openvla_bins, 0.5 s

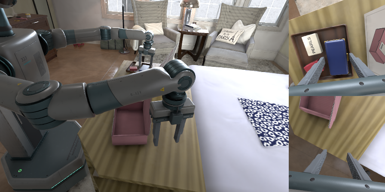R 78 157 574, -4 81 58, 97 -10 20, 68. L 5 -254 1378, -11 80 60, 95 26 -17, 82. Base. Camera 641, 4 -81 -59

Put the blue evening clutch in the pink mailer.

128 128 128 128 128 128 135 117 127 131 127 131 124 164 128 128 128
